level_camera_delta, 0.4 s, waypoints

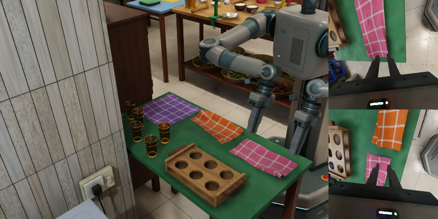R 322 833 1148, -28 93 -24, 71 37 60, 29. L 451 833 994, -28 93 -24, 71 37 60, 27. Base. Camera 1648, -3 52 85, 100 7 0

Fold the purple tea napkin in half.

R446488547509500491511 L444488548508500491513 B500500500
